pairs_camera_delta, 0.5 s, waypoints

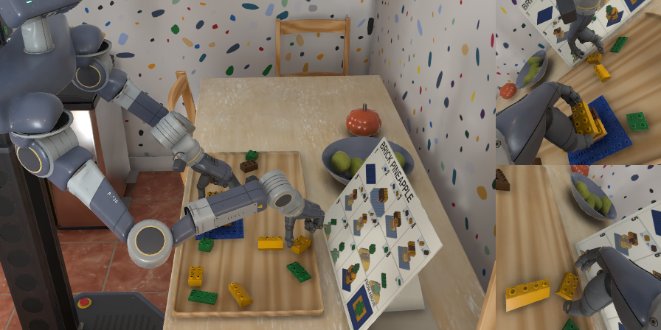R 134 177 1477, 2 84 54, 67 -41 62, 66, tips 15 6 125, 24 87 125, 6 87 125, -10 41 66, -22 39 60. L -76 95 1527, 2 84 54, -100 4 -3, 57, tips 15 -8 124, 24 -80 125, 7 -80 125, -10 -43 56, -22 -42 51. Base. Camera 1734, -2 -84 -54

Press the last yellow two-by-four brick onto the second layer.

R: position x=+0 y=-1 z=+1 grip=+1 thumb thumb_x=+0 thumb_y=+0 thumb_z=+0 index index_x=+0 index_y=+1 index_z=+0 middle middle_x=+0 middle_y=+1 middle_z=+0 ring ring_x=+0 ring_y=+0 ring_z=-1 little little_x=+1 little_y=+0 little_z=+0 | L: position x=+2 y=+17 z=+13 rotation rx=+0.0 ry=-0.1 rz=+0.0 grip=-14 thumb thumb_x=+4 thumb_y=-42 thumb_z=-9 index index_x=-3 index_y=+22 index_z=-4 middle middle_x=-1 middle_y=+21 middle_z=-6 ring ring_x=+0 ring_y=+1 ring_z=+0 little little_x=+1 little_y=+2 little_z=+1 | base forward=+0 left=+0 turn_left=+0.0
